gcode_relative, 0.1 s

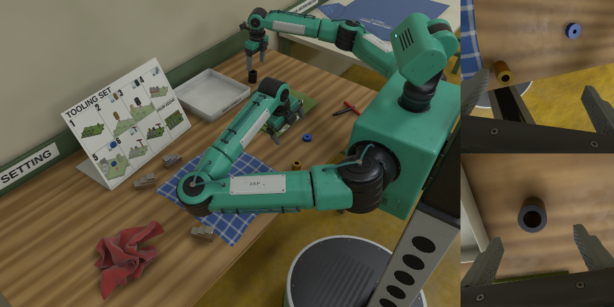R 773 -354 95, 0 0 -100, -5 -100 0, 83. L 386 26 171, -12 -41 -90, -21 -88 43, 110. Base. Camera -62 946 1023, 43 -58 -69, -80 -60 -1

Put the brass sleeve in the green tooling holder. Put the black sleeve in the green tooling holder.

T2 G91 G1 X-7.6 Y-4.8 Z-3.3 A2.5 B-0.5 C-0.7 S110.0
